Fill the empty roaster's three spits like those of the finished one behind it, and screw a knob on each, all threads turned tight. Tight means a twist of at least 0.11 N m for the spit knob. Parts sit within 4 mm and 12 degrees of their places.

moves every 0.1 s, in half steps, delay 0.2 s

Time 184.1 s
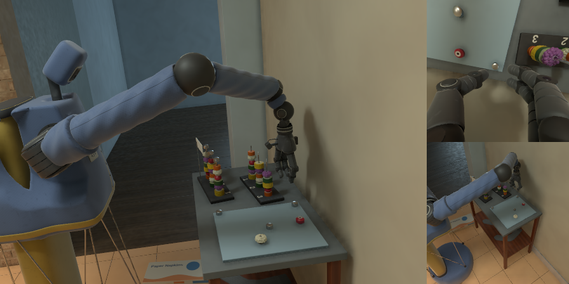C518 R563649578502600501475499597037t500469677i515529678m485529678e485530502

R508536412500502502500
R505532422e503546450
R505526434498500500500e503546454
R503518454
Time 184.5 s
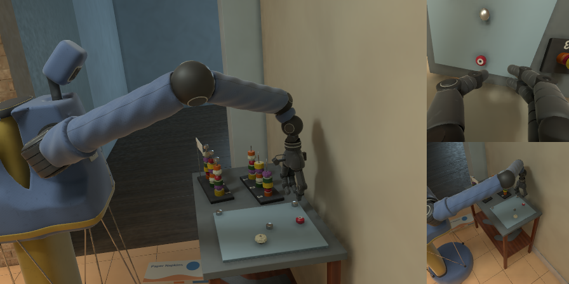C518 R566658557501600501476499597037t500469677i515529678m485529678e484534490

R502508476
R499502490
R498498498
hold
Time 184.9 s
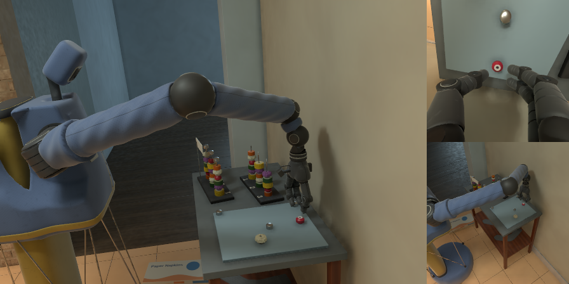C518 R567663546500600500476500597037t500469677i515529678m485529678e483540482

hold
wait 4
R498496504
hold
R498496502500500502500
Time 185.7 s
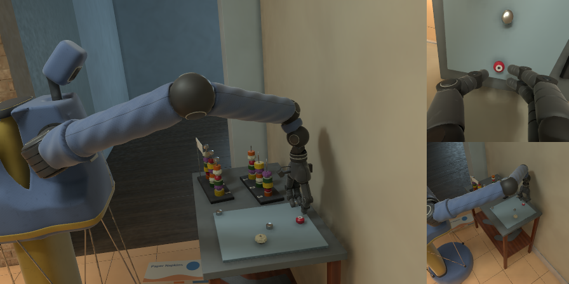C518 R568663546501600500476500597037t500469677i515529678m485529678e483540482

hold
R498496502
R498500502
R498516502
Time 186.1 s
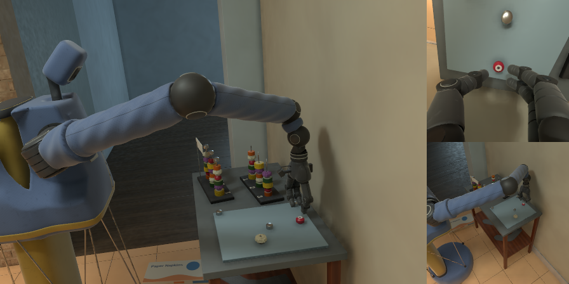C518 R568663546500600500476500597037t500469677i515529678m485529678e484540482

R496536502
R496546500
R498548500t500504500i500496500m500496500
R498536502500500498500t500512500i500488500m500488500
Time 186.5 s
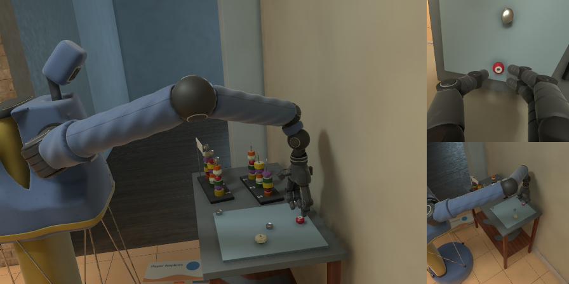C518 R567667546500600500476500597037t500469677i515529678m485529678e485543482

R496524502t500505500i500496500m500496500e506514504
R496508502t500504499i500497499m500497499e506510506
Rt500506497i500495498m500495498e504508504
R498498502t500509497i500493498m500493498
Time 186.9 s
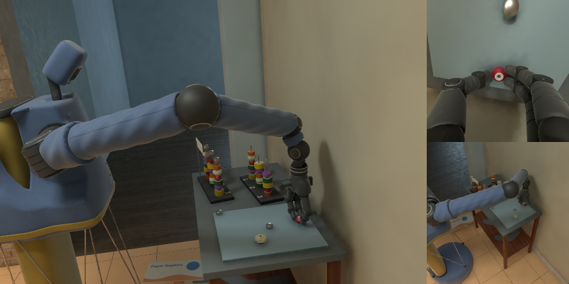C518 R567676546500600500476500597023t500477677i515522678m485523678e486548482

hold
hold
hold
Rm500494498
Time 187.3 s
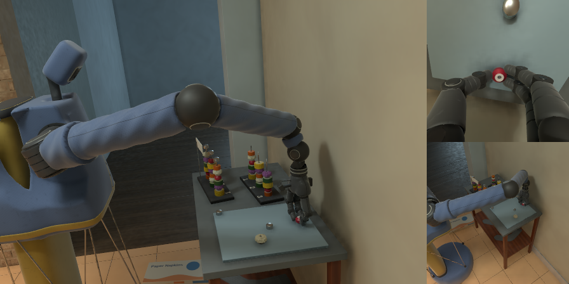C518 R567677546500600500476500597021t500478676i515521678m485522678e486548482

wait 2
R498472502
R498444506
R491420521
R485408539e492456524
R480408557e496454536
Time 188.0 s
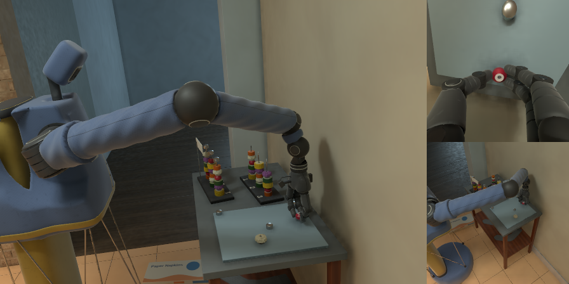C518 R567671546500600500476500597021t500478676i515521678m485522678e485545482

R477414567e497458540
R477418571e497462542
R475418570e497464544
R473422576e499466550
